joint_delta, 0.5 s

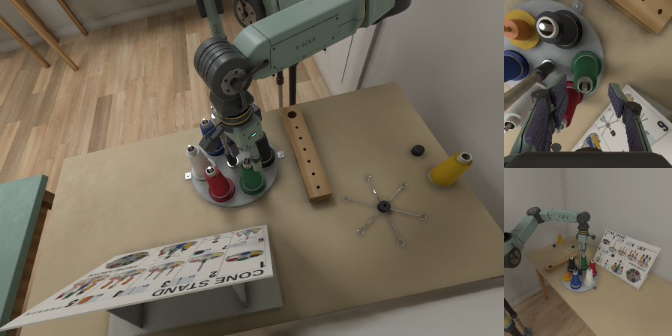R joints -42 108 81 109 70 92 -9, 660 -123 165, 0 0 -100, 86 50 0, 56. Torso joints 599. Base. Camera 973 -106 646, -50 -2 -87, 18 97 -13

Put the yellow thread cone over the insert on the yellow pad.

R383515458445479576620503 B500500500
